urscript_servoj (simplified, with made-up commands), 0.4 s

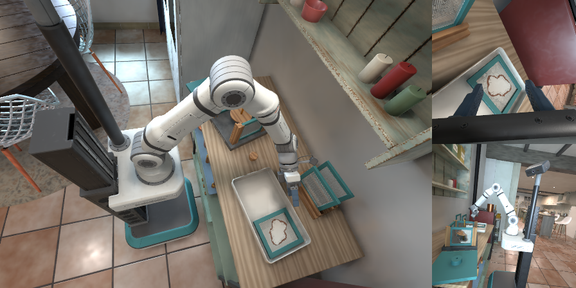R joints 12 31 111 -74 49 -114, 562 -278 155, 8 -76 -64, -39 -62 69, 70. Torso joints 530. Base. Camera 124 -370 880, 24 46 -86, 96 -27 13
servoj([0.2180, 0.5383, 1.9371, -1.2984, 0.8581, -1.9880])
rq_move(93)
set_torso([0.530])
set_base([0.000, 0.000, 0.0000])

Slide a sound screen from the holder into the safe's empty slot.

servoj([0.1451, 0.5996, 1.7113, -1.1862, 0.9775, -1.6133])
rq_move(185)
